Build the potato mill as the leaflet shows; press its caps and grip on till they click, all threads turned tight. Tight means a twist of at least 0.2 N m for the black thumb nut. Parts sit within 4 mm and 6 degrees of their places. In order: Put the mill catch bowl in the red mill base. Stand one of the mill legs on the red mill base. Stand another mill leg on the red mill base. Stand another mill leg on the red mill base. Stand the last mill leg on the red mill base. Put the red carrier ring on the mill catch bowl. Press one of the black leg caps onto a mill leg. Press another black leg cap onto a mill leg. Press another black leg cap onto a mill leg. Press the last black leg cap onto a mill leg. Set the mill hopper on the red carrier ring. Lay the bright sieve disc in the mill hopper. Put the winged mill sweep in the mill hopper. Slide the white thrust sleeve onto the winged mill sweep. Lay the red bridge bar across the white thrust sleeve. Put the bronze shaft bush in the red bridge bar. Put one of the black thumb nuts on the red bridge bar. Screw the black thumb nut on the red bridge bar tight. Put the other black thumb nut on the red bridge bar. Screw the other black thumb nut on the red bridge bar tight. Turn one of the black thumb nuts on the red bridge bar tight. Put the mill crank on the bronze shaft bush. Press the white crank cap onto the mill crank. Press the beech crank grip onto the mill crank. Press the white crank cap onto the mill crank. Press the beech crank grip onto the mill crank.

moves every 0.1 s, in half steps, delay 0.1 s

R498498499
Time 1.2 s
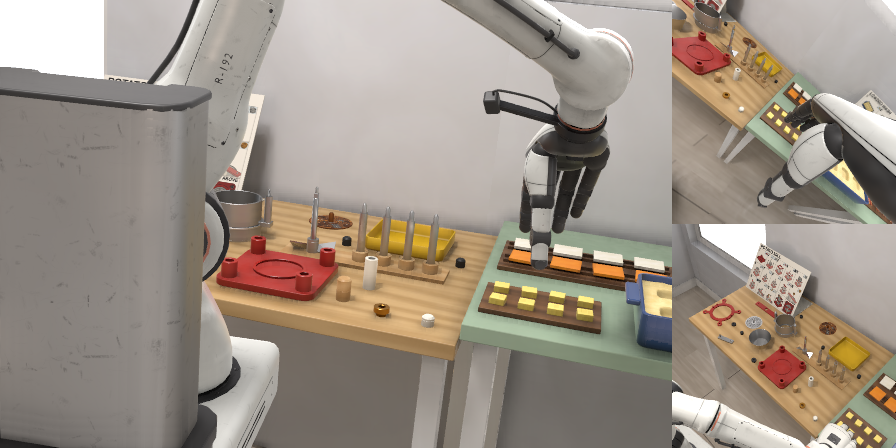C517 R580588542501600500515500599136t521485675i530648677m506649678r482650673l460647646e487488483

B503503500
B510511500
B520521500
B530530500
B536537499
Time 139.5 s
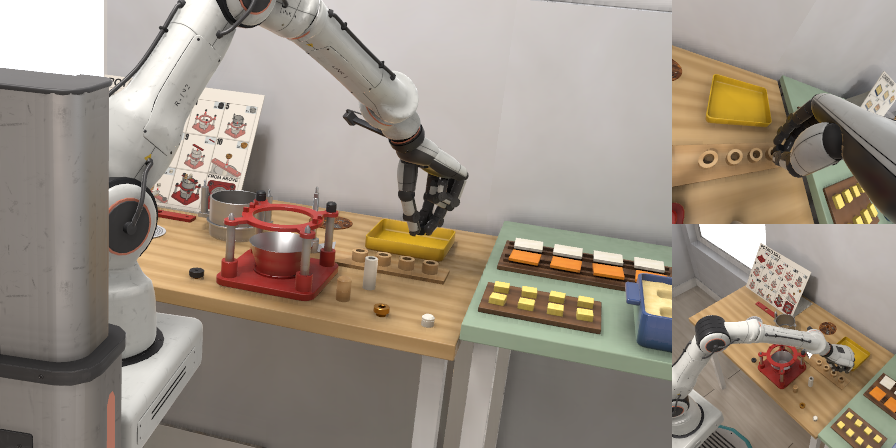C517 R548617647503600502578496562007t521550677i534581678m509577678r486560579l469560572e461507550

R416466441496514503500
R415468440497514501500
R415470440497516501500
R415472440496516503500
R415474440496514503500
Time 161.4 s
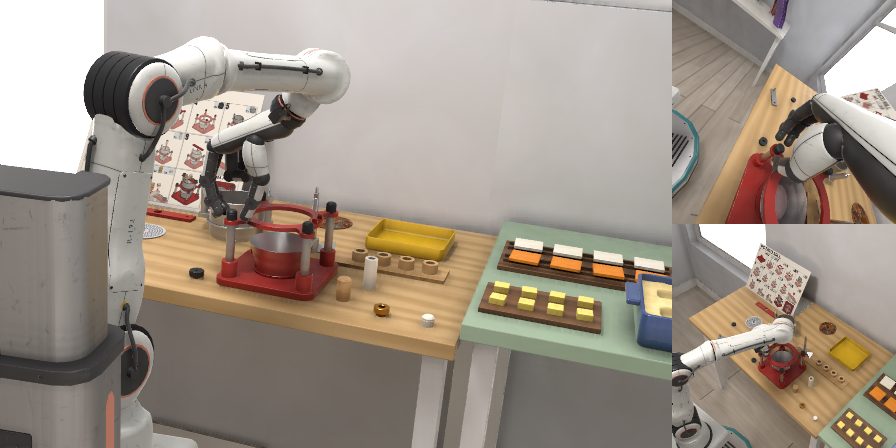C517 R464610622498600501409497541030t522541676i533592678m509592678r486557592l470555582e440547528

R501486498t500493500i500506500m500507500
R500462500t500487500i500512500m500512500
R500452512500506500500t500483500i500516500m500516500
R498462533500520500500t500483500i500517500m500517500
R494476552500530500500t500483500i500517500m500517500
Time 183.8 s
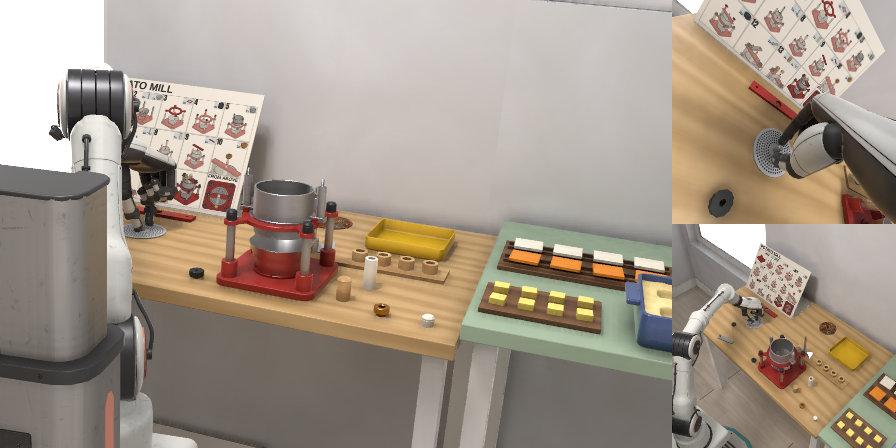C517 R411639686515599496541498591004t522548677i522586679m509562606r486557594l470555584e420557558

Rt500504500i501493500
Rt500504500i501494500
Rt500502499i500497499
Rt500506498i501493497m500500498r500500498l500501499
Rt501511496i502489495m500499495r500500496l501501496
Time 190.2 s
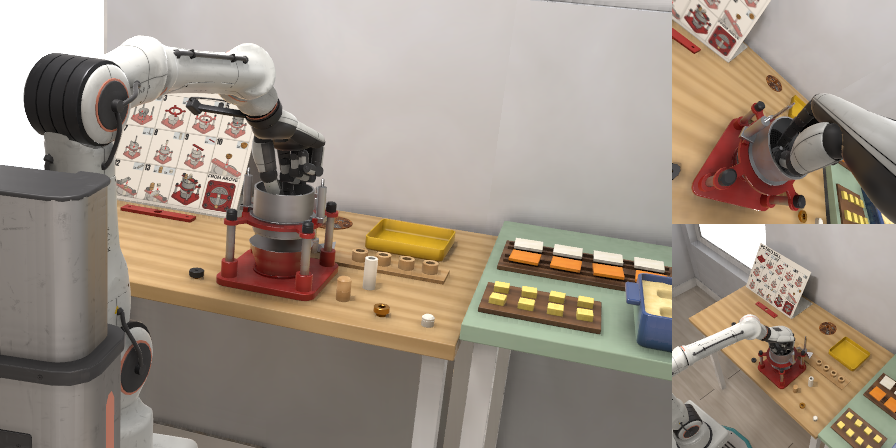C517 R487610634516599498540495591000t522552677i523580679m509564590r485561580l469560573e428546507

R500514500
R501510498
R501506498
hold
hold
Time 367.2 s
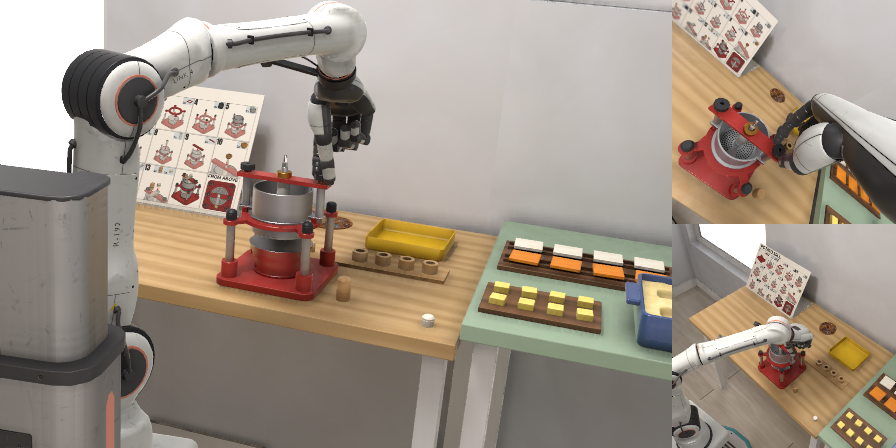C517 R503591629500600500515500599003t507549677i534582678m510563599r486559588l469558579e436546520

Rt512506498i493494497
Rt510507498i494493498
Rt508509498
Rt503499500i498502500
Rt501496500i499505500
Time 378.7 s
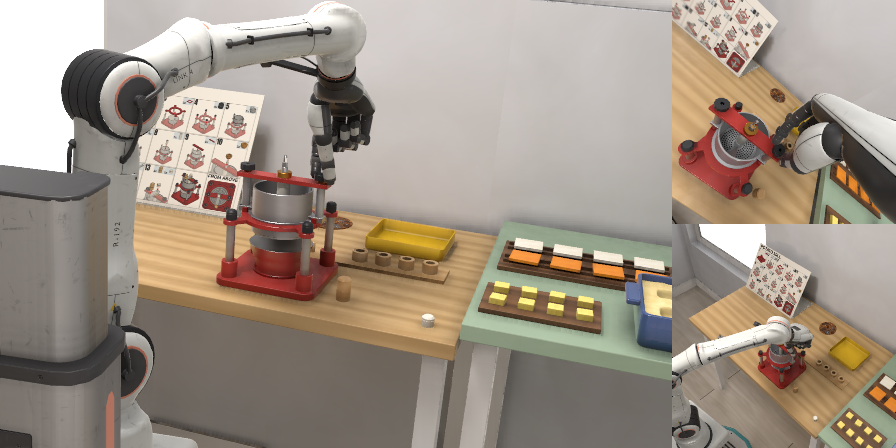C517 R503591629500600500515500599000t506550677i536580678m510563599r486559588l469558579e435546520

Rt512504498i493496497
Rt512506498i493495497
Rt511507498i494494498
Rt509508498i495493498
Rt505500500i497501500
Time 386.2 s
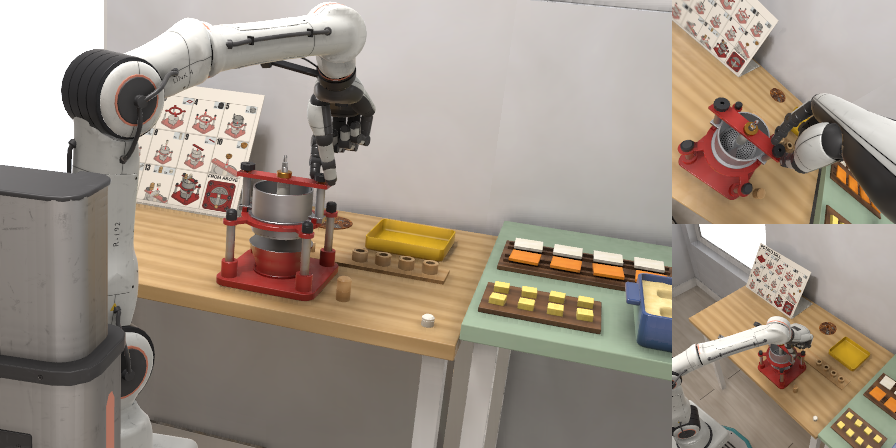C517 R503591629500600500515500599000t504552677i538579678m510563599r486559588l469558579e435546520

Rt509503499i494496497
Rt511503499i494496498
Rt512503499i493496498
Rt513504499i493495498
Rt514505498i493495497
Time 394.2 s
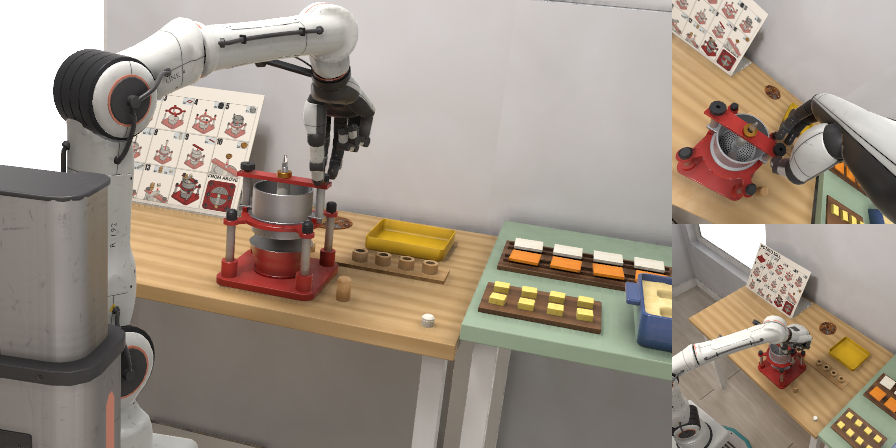C517 R503591628500600500524500597034t522540676i533595677m509596677r486557591l469556582e434545518

Rt500503501i500496501m500495500
Rt500504500i500495500m500494500
Rt500505500i500494500m500495500
Rt500505500i500493500m500494500
Ri500494500m500494500
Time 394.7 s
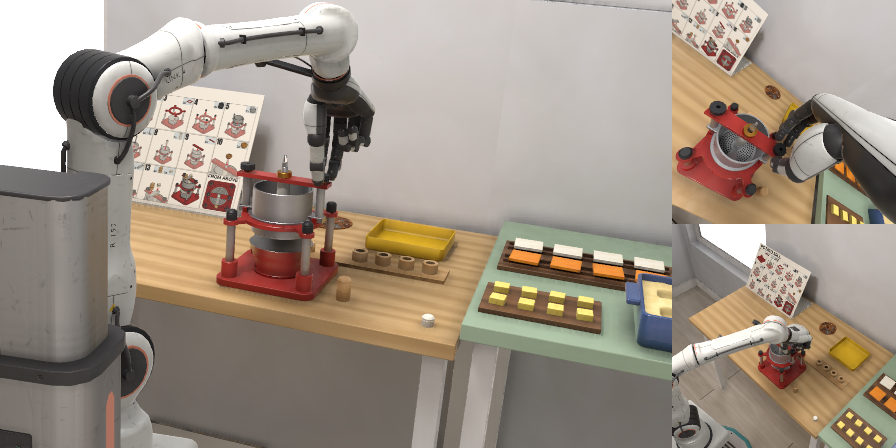C517 R503591628500600500524500597029t522541677i533592678m509591678r486557594l469556585e434545518

Rt500504500i500494500m500494500
Rt499500500i500494500m500494500
Rt500501499i500498499m500498499
Rt501514496i499494498m500494497r500500498l501500498
Rt503528491i498489495m499489494r500500496l501501496
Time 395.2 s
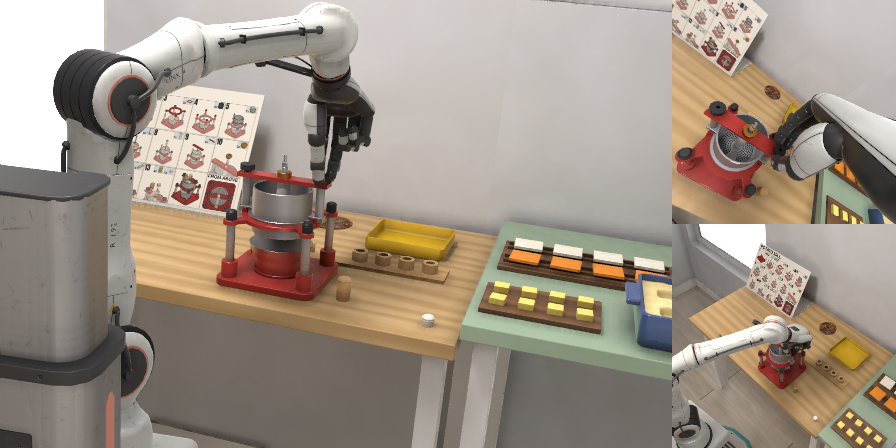C517 R503591628500600500524500597020t521543677i534584679m509584679r486557594l469556585e434545518

Rt504536487i497484494m499484492r500500496
Ri497484494r500500496l501501496
Ri497484494r500500496l501501497
Rm499484493r500500496l501501497
Rr500501496l500501497
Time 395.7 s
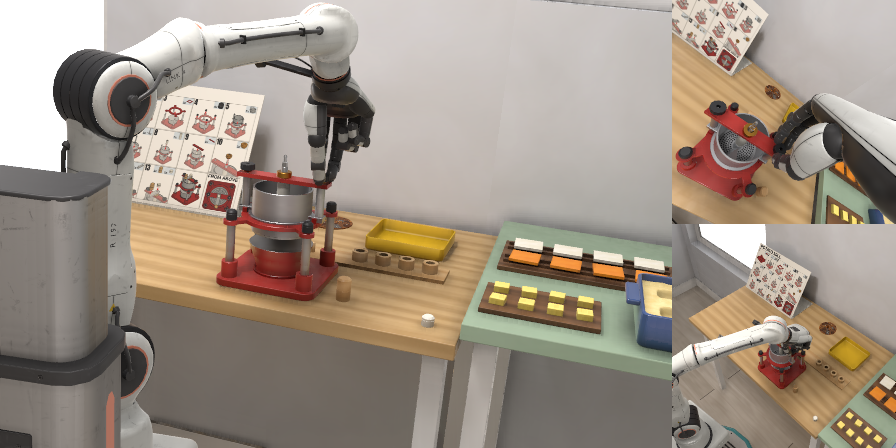C517 R503591628500600500524500597016t521547676i534584678m509584678r486557588l470557579e434545518

hold
R500498500500504500500r499501496l500501497
R500498500500514500500
R498498499500524500500r499501497l500501497
R498498499500530500500
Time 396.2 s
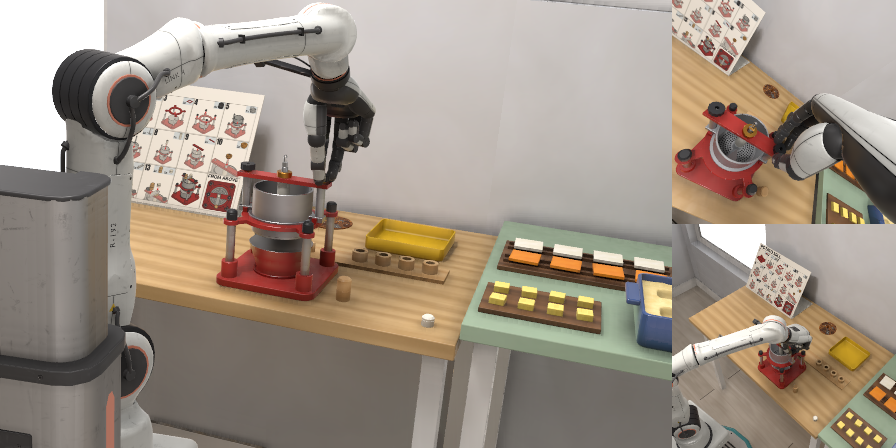C517 R503591628500600500529500596015t521547676i534584678m508583677r486558582l469559575e433545517

R498498499501532498500i496484494r500502498l500501498
R500498500501532498500
R498498499498530499500
R500498500498530499500
R500498500500532500500t509533487r499501499
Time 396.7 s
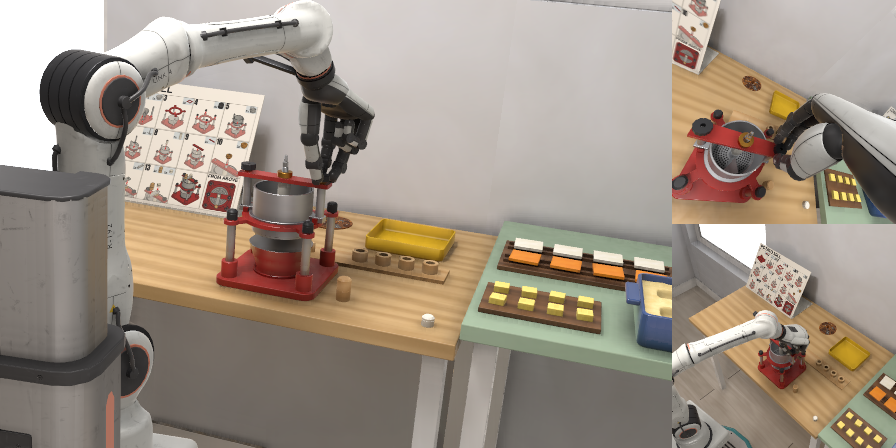C517 R503591628500600500557500582015t518547676i534583678m508584678r486560580l469560572e431545514

R500498500500532500500
R498498499498530499500
R501498498498518499500
Rt511533488m500482492r500501500
R501498498t509529490i497486495m500483493
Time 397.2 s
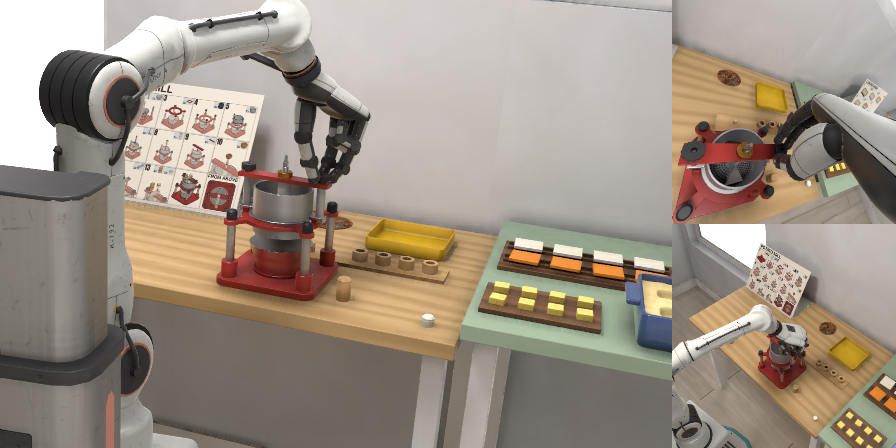C517 R502591628500600501574499567015t519547676i534582678m508585678r485561579l469560572e431545514

Rt510533487i497485494m499482491
hold
R501498498500502500500
R501498498t508533488
hold
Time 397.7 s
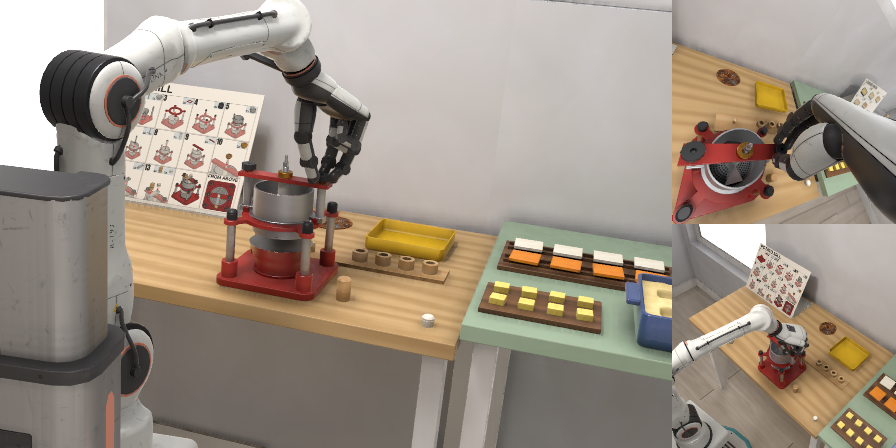C517 R503591628500600500574500567015t521547676i534582677m508585678r485561579l469560572e431545514

R500498500500504500500
R498498499500516500500
R498498499500526500500
R500498500500520500500
hold
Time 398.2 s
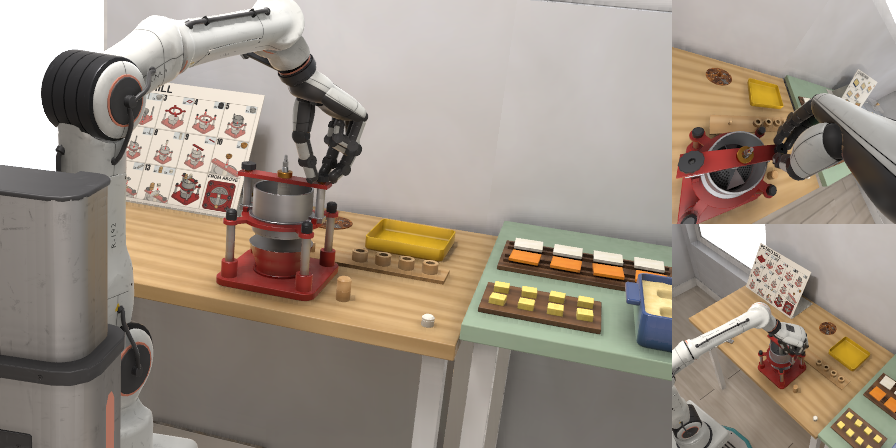C517 R502591628500600500582499558015t520547676i534582677m508585678r485561579l469560572e431545514

hold
hold
Rt505517495i498493497m500491496
Rt499500500i500499500m500499500
Rt500499500i500501500m500501500
Rt500499500i500502500m500501500
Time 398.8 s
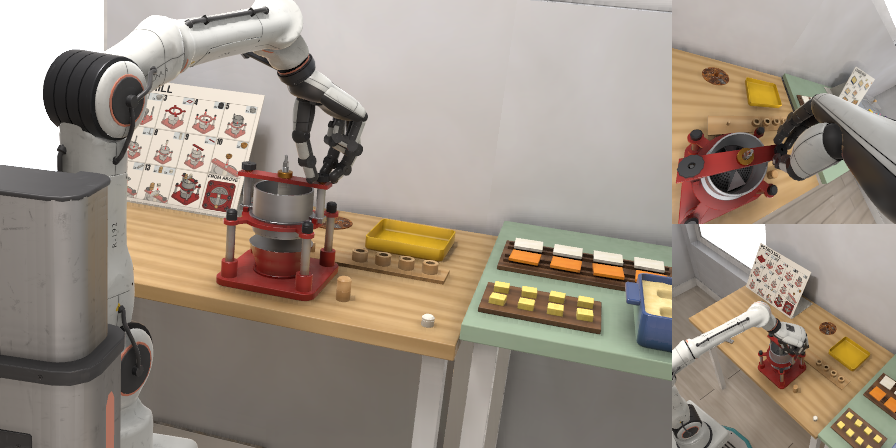C517 R502591628500600500582500557018t519545676i534583678m508586678r485561579l469560572e431545515

Rt501499500i500502500m500502500
Rt501498500i500502500m500502500
Rt501493500i500509500m500507500r500497504l501497503
Rt501494500i499511500r501496505l500498504
Rt501497500i499508500m501504499r500498509l501497508
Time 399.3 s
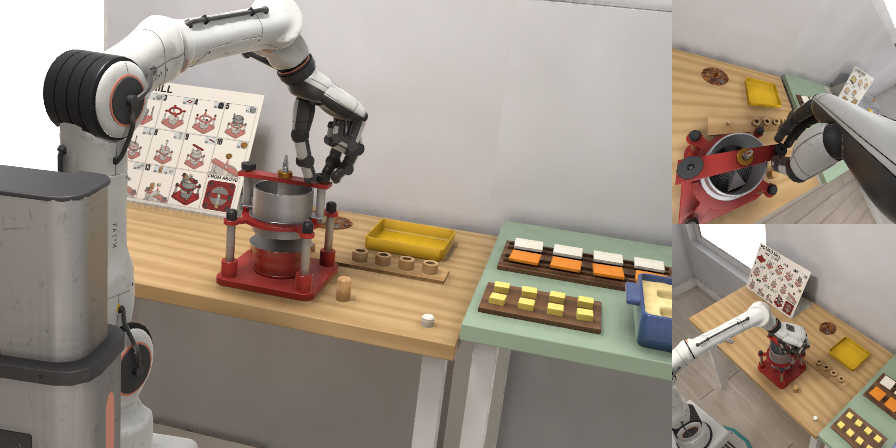C517 R503591628500600500583500556029t520540676i534590678m508592678r486559582l469558574e431545515

Ri500502500r500499506l501499505
Rm501500500
Rr500500503l500500502
R499500497500486500500r500500503l500500502
R499500497500460500500r500500503l500500502
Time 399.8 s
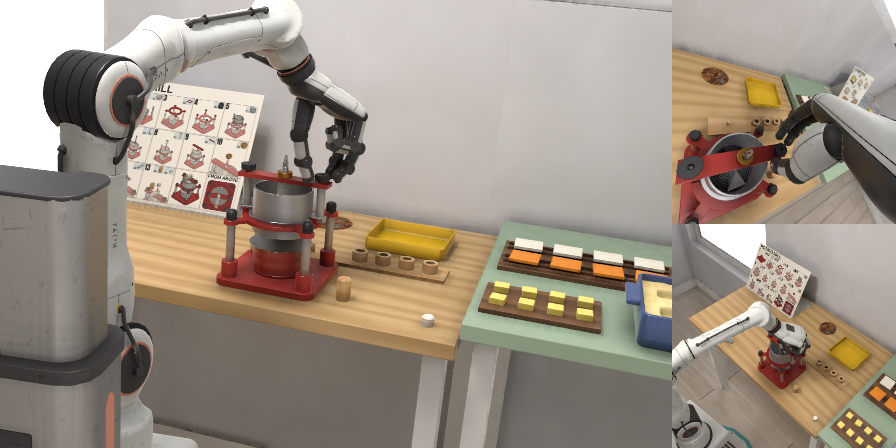C517 R502591628500600500582500557034t521539676i534594678m509594678r486557590l469556581e431545515

R501498498500442500500r500500503l501500502
R503496499502438501500l501500502
R504498497502438501500
R504498497502438501500l500499501
R503498499504452502500
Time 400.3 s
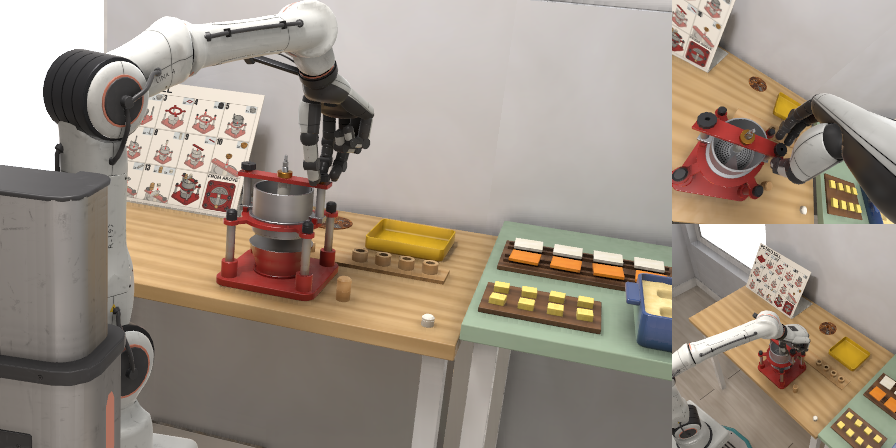C517 R503591628501600499541500591034t521539676i534594678m509594678r486557594l470556584e431545515

R503498499504476502500
R501498498502494501500
hold
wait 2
Rt500502500m500497500
Rt500505500i500497501m500494500
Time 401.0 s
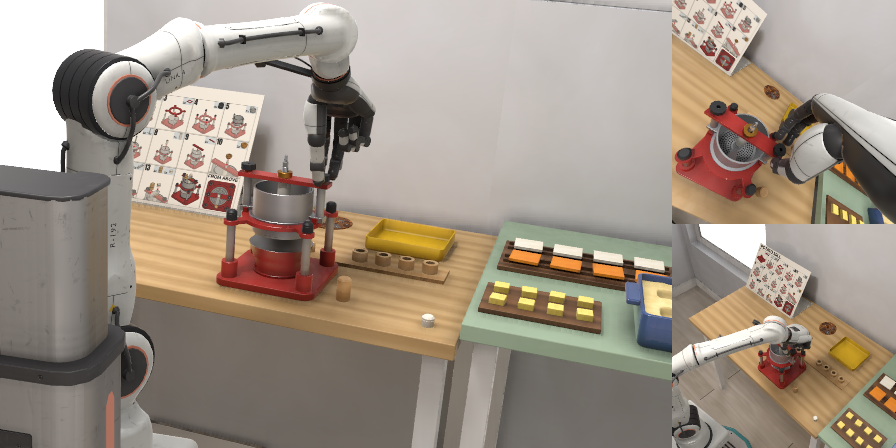C517 R503591628500600501525499597034t521539676i534594678m509594678r486557594l469555584e433545518

hold
Rt500504500i500496500m500494500
Rt500504500i500494500m500494500
Rt500499500i500494500m500494500
Ri500494500m500499500
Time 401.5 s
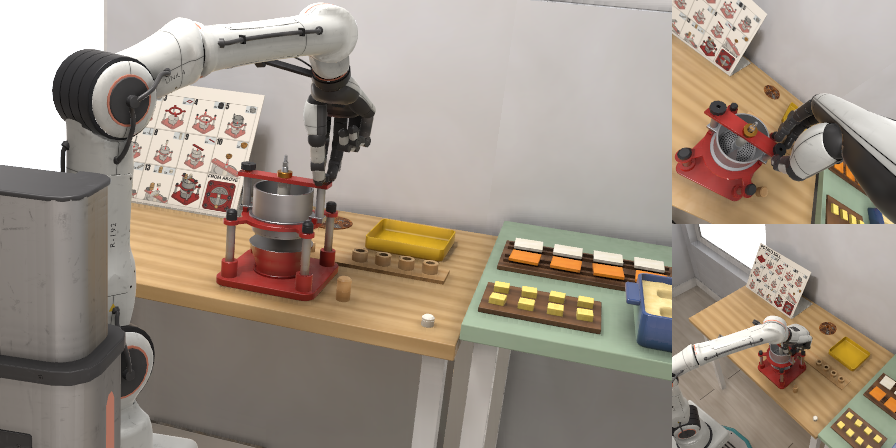C517 R503591628500600501525499597022t521544677i534588678m509585679r486557594l469555584e433545518

Ri500494500m500500499
Ri500494500
Rt501506499i499497499m500495499l501500500
Rt502520495i498492496m499489496r500500497l501501497
Rt503530490i497487494m499485494r500500496l501501496
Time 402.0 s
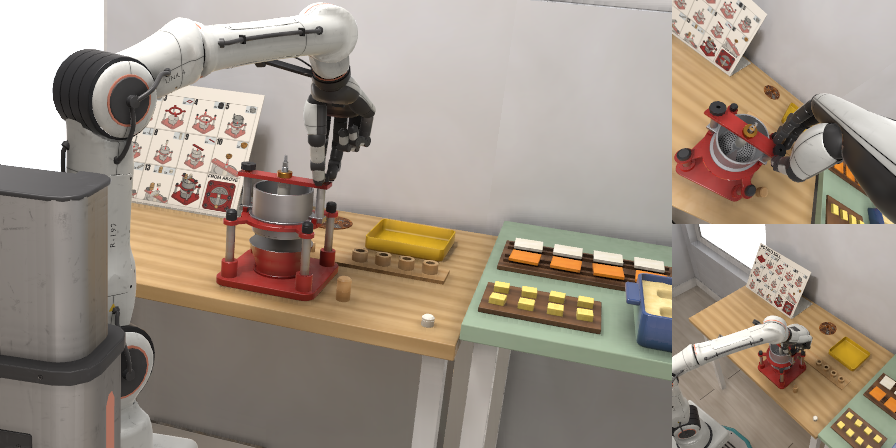C517 R503591629500600501525499597019t521543677i534583679m509584678r486557594l470555584e433545518

Rt502524492i498489495m499488494r500500496
Rr500500496l501501496
Ri497489496r500500496
Rr500501496l501501497
Rr500501496l500501497
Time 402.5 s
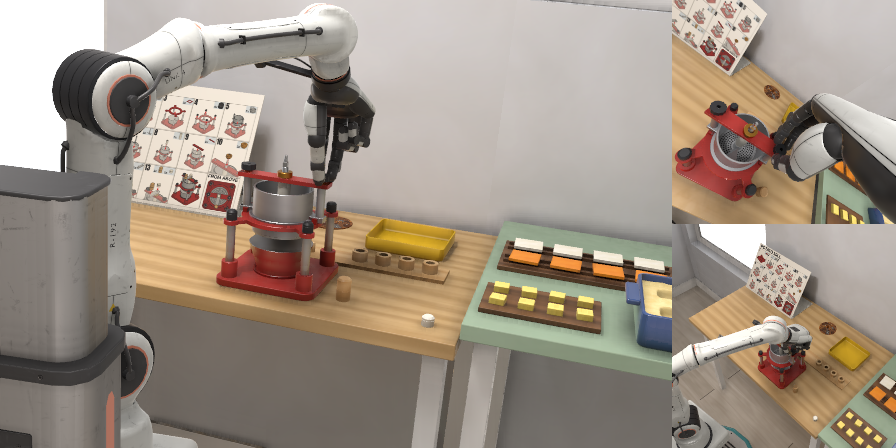C517 R503592628500600501525499597016t522545676i534583677m508583678r486557587l470557578e433545518

hold
R498498499500514500500t501522493m500488495r499501496l500501497
R498498499500528500500
R498498499500534500500t502524492m500487494r500501497l500501497
R499498497500536500500t504527490i498487495m499485493r500502498
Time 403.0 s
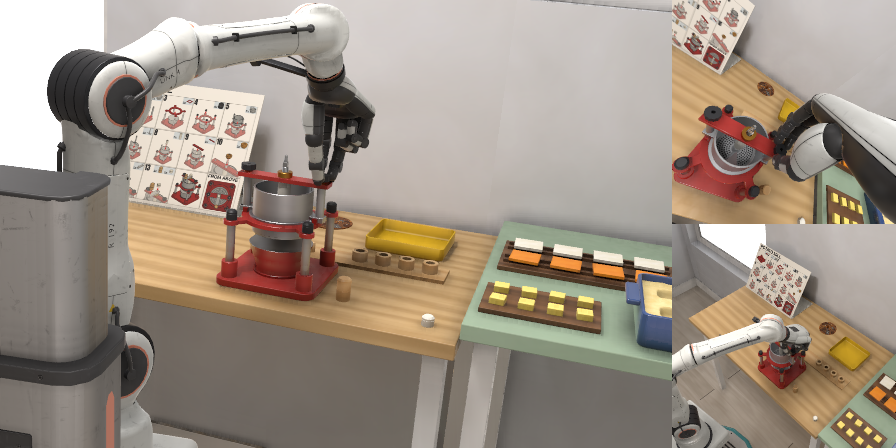C517 R503592628500600501538500593016t519545676i533582677m509584678r486559582l469559574e432545516

R499498497498536499500t506531489i497486495m499483492
R498498499498536499500i497487495r499502499
R498498499498524499500t508523493i498491497m499486494r499502498
Rt510524492m498485493
R501498498500502500500t511528491i498490496m498483492r500500499
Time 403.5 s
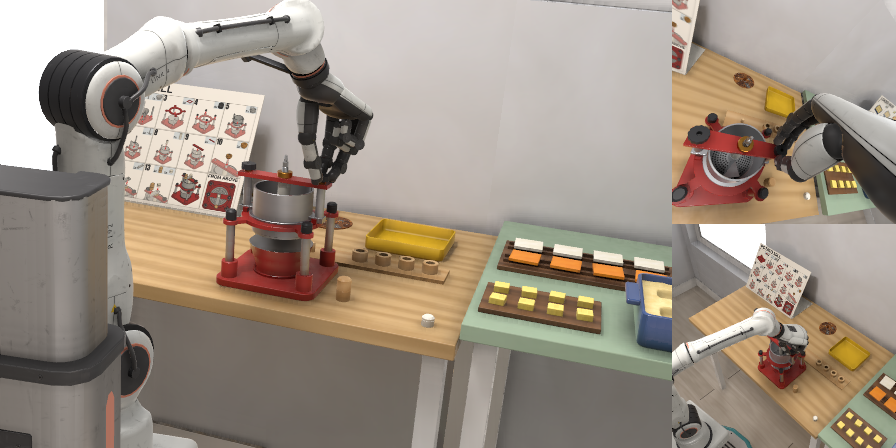C517 R503591628500600500562500579016t515545676i534580677m510585678r485561579l469559572e431545514

Rt512531489i497488495m498481491
Rt512533488
Rt513533488m499481491
Rt511526491i498490496m500484493
Rt504510498i499496499m500494498
Rt500499500i500501500m499500500
Rt500499500m499501500
Rt500499500i500502500m500502500
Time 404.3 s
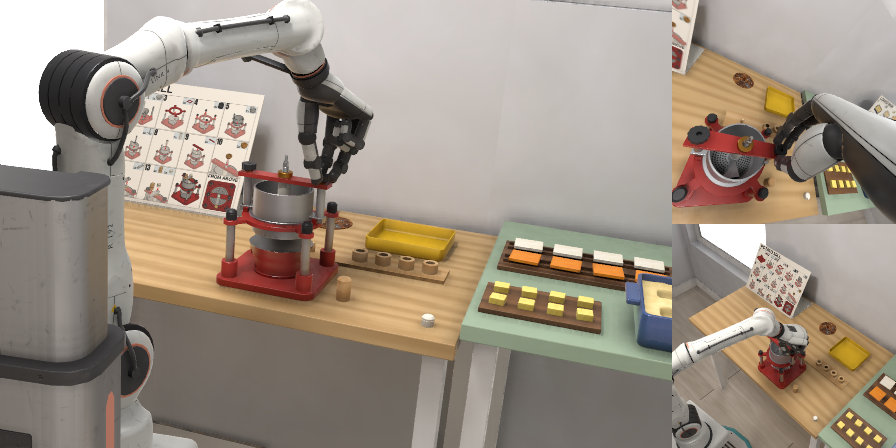C517 R503591628500600500561500579017t515544676i534581677m509585678r486561579l469559572e431545514

R499500497500500500500t501498500i500502500m500502500
Rt501495500i500506500m500506500r500499501l500499501
Rt503494500i500511500m500509499r500498506l500498505
Rt504497500i499512500r500498505l501496506
Rt504500501i499507501m500503500r500498509l501498507
